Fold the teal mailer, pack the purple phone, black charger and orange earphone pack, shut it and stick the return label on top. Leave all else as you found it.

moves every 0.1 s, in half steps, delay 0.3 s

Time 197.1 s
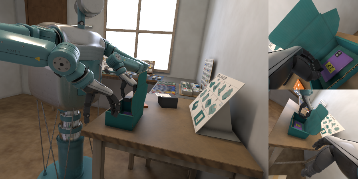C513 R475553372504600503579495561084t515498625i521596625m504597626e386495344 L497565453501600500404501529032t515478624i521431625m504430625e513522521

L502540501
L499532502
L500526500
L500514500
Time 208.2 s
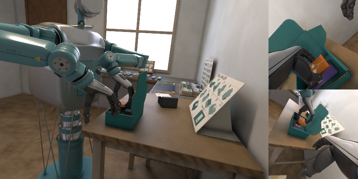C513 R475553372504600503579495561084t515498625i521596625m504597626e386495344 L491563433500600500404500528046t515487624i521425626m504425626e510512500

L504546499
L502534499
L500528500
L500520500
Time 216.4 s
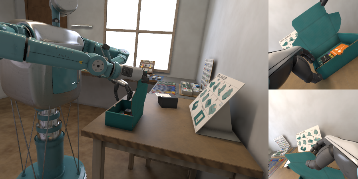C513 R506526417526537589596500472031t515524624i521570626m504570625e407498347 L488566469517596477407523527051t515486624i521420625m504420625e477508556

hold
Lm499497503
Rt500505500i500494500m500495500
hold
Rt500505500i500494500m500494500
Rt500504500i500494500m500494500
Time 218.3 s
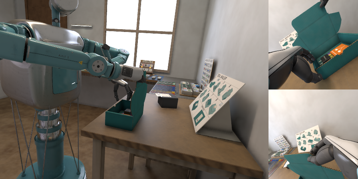C513 R506526417526537589596500472000t515538624i521550625m504551625e407498347 L488566469517596477407523528051t515486624i521420625m504420625e477508556

hold
R498502501496500486500
R493504504492500472500e480558498
R488504505491500468500
R488506505489500461500
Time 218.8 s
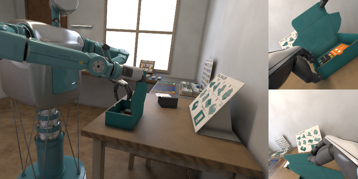C513 R505526417527538589596496472000t515538624i520550625m506550625e406499347 L488566469517596477407523528051t515486624i521420625m504420625e477508556

R488508505486500452500
R484512505485500447500
R484516505485500447500
R484518504485500447500i499479489m499494496
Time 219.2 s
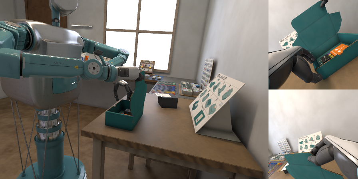C513 R503526418536536586592471473000t516538624i520551625m506549624e400518348 L488566469517596477407523528051t515486624i521420625m504420625e477508556

R486522504485502447500
R491526503485502447500i498476488
R495530503483500447500t498524489m500496498
R500532500483500447500 Lm500495502
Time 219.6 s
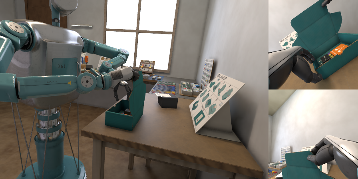C513 R499527419551527582570431479000t519541623i520554626m505548624e394533354 L488566469517596476407523528051t515486624i521420625m504419626e477508556

R504536501482502449500
R520540496479500454500t493522489
R538542491474500461500t493521490i496472487
R552540489471498466500m500493497 Lm499496501
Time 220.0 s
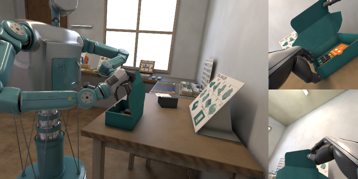C513 R498529419559514579537408488000t522543623i523556627m504548624e396541360 L488566469517596477407523527052t515486624i521420625m504419626e477508556

R554538487470498470500m501491496
R552538487468496475500 Lm499496502
R548540487469496480500t496523488i497476488m501491495
R543540490472496483500
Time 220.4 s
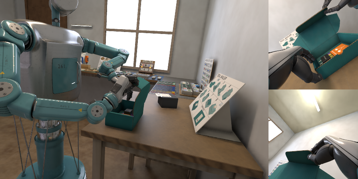C513 R505535417561512578513401505000t519541624i522554626m504551625e409540367 L488566469517596477407523527052t515486624i521420625m504419625e477508556

R536536490477496487500
R511516497492500500500t497526488i497479490m500492496 Lm499497503
R482490505512504514500
R459474510526506523500
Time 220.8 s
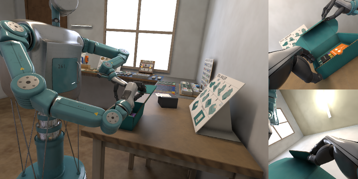C513 R514542414561518577496404526000t517538624i521551626m505551625e423534376 L488566469517596477407523527052t515486624i521420625m504419625e477508556

R452470513530506524500
R447476515528504519500t498528487i497482490 Lm499496502
R440486517522502511500
R438494519516502503500
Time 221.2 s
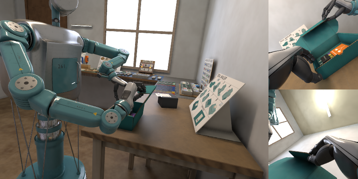C513 R508539416561516577507401515000t516538624i522550625m504551625e410539368 L488566469517596477407523527051t515486624i521420625m504420625e477508556

R438500519515502500500
R452500513512500502500
R477500506
hold
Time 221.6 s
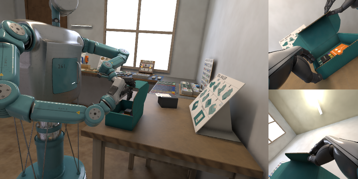C513 R495535420562508578513401500000t516538624i522550625m504551625e396545364 L488566469517596477407523528051t515486624i521420625m504420625e477508556

hold
R505500497501500502500t499520491i498486493m501493496
R507498496503500505500t499507498i499495498m500498499
R508498494503500505500t500499500i500501500m500501500
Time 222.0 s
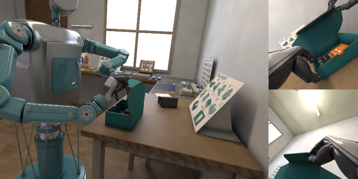C513 R491535421562506578514401497000t516539624i522550625m504551625e393546364 L488566469517596477407523528051t515486624i521420625m504420625e477508556

R508498494503500505500t499499500i500501500
R508500494502500507500t499498500i500501500m500502500
R508500494502500507500t500498500i500501500m500502500
R508498494502500507500t500495500i500509501m500507500
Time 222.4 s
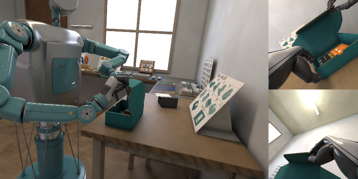C513 R492534421562506578516401495001t516537624i522552626m504553626e394545364 L488566469517596477407523528051t515486624i521420625m504420625e477508556

R507498496502500507500t500490500i500514499m500512500 Lm499495503
R509498497502500507500t499488500i499517499m500512499
R510498495500500506500t499492500i499510499m500510500
R510498495501500504500i499504500
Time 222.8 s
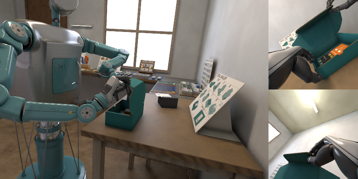C513 R493534419561508578521402494010t516533624i522558626m504558626e394544363 L488566469517596477407523528051t515486624i521420625m504420625e477508556

R508498494503500505500t500499500 Lm499495502
hold
hold
hold
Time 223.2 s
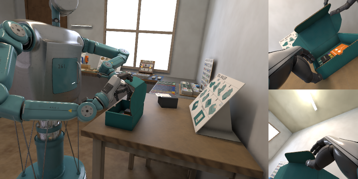C513 R494533419561510579525403493031t515524624i521570625m504570625e394543362 L488566469517596477407523528051t515486624i521420625m504420625e477508556

R499500475501500509500
R494500450504500516500
R490498438505500518500
R492500439506500523500
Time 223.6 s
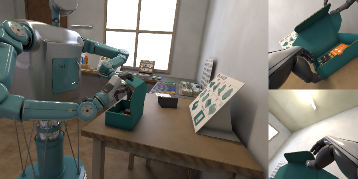C513 R494533418561510579527404492032t515523624i521570625m504570626e393542361 L488566469517596477407523528051t515486624i521420625m504419625e477508556

R497504443506504533500
R501506448507506544500
R506508454508508550500
R507508456507508552500
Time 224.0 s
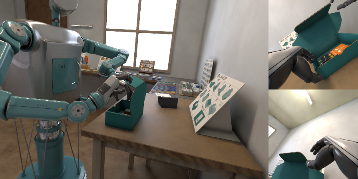C513 R492533405559517579542410488032t515523624i521570625m504570626e387535353 L488566469517596477407523528051t515486624i521420625m504419625e477508556

R507508458507508552500
R508510461507508552500 Lm500495502
R512516468507506552500
R515520477506506550500
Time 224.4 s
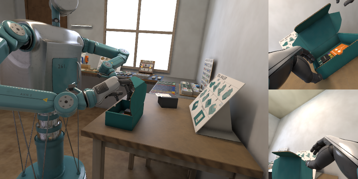C513 R492535395554534577570432481032t515524624i521570625m504570626e383523346 L488566469517596477407523528051t515486624i521420625m504419625e477508556

R517524486504504547500
R518528495505502545500 Lm499496503
R521530500505502545500
R520532502504502547500
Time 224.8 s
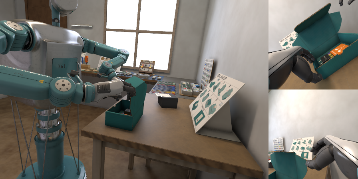C513 R494539390542548577589463475032t515524624i521570625m504570626e387506342 L488566469517596477407523527051t515486624i521420625m505419625e477508556

R518526497502502540500e557430518
R510514495499502523500e530464511
R503508497e509484505
hold
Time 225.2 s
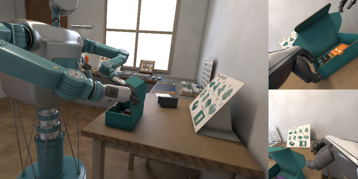C513 R497545390526556579596494473032t515524624i521570625m504570626e399490344 L488566469517596477407523527051t515486624i521420625m504420625e477508556

Lm499495502
R503504503
R506508521500502500500
R510512543
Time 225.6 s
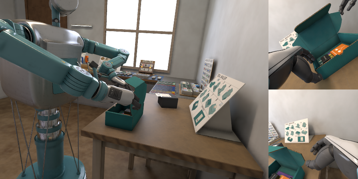C513 R497546389523558578596500472032t515524624i521570625m504570626e401488344 L488566469517596477407523527051t515486624i521420625m504420626e477508556

R512518556500502500500 Lm499495502
R512516556500502500500
R508512536
hold
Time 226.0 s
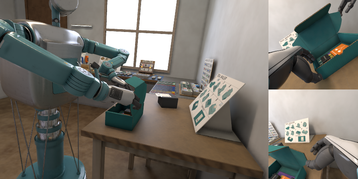C513 R499548395524558578596500471032t515524624i521570625m504570626e403491345 L488566469517596477407523527051t515486624i521420625m504419625e477508556

hold
hold
Rt500505500i500496500m500494500
hold
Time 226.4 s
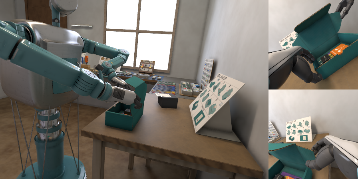C513 R500550401524558578595500470032t515524624i521570625m504570626e405493346 L488566469517596477407523528052t515486624i521420625m504419625e477508556

Rt500505500i500496500m500494500
Rt500504500i500496500m500494500
Rt500504500i500496500m500494500
Rt500504500i500496500m500494499 Lm499496503
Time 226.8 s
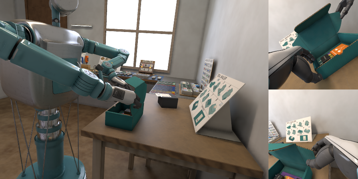C513 R500550401524558578595500470021t515529624i521566625m504564626e405493346 L488566469517596477407523528052t515486624i521420625m504419625e477508556

Rt500504500i500496500m500494499
Rt500504500i500496500m500495500
Rt500504500i500496500m500495500
R502502501t500504500i500495500m500501500
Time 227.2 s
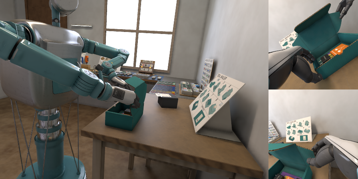C513 R500550401524558578595500470010t515533624i521561625m504556625e405493346 L488566469517596477407523527051t515486624i521420625m504420625e477508556

Rt500504500i500495500m500501500
Rt500504500i500495500
Rt500505500i500495500 Lm499495502
Rt500501500i500499500m500499500
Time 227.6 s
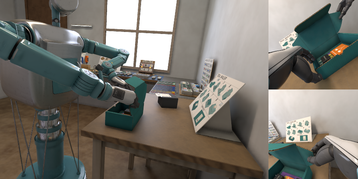C513 R500550401524558578595500470003t516538624i521556625m504556625e405493346 L488566469517596477407523527051t515486624i521420625m504420625e477508556

Rt501510496i500493497m500496498
Rt502521490i499486493m500492496
Rt503528486i499481490m501490495
hold
hold
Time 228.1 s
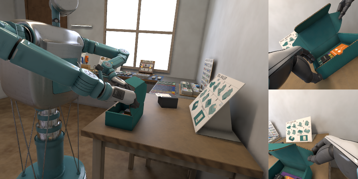C513 R500550401524558578595500470000t516540624i521554626m504555625e405493346 L488566469517596477407523528051t515486624i521420625m504419625e477508556

hold
R498502501500524500500
R493504502500546500500
R486504506499556502500e479542494
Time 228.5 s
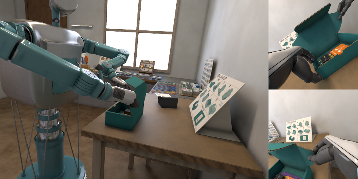C513 R500550402524557578595500470000t515541624i518553625m505554625e405493346 L488566469517596477407523528051t515486624i521420625m504419625e477508556

R488504507499558502500e498536501
R484504510502558501500e512544510
R483506514502556501500e524556518
R483506516500556500500e537566530
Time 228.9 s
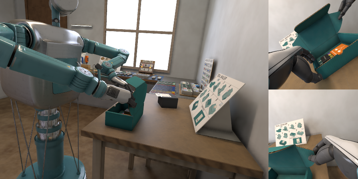C513 R498550402547558566581500442000t514541623i518553625m505555625e401500345 L488566469517596477407523528052t515486624i521420625m504419625e477508556

R484506518500558500500m500488494e549572544
R485506523500558500500e559578560
R488504526500558500500e561584575
R490504526500558500500t507525488m500486493e558586589
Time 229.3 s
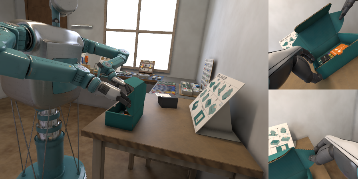C513 R496550404570558542552500414000t513542623i518553625m505557626e408513350 L488566469517596477407523528051t515486624i521420625m504419625e477508556

R492506525502554501500e551578593
R495506517502536501500e531550564
hold
Lm499496503
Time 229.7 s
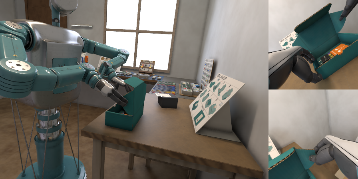C513 R493550408581557511513500401000t513542623i518553625m503556626e420530367 L488566469517596477407523528051t515486624i521420625m504419625e477508556

hold
hold
R507506490499478502500t504513495i502490496m502493497e463508470 Lm499496502
R510504480499452502500t500499500i500499500m500499500e425508439
